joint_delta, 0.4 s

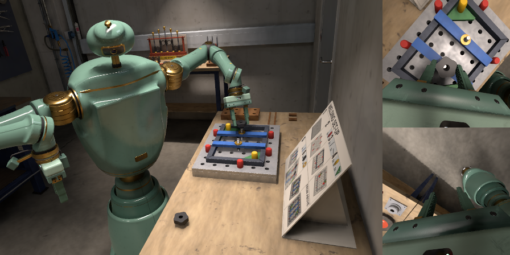R joints 88 84 -66 131 -126 122 96, 365 -359 172, 1 0 -100, -100 1 -1, 50. L joints 78 113 -78 137 107 -62 15, 346 411 123, 36 -18 -91, -44 -90 1, 47. Torso joints 258. Base. Camera 1194 -438 674, -75 51 -42, 60 79 -10

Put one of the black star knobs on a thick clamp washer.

L500509494498503506485492 B500500500
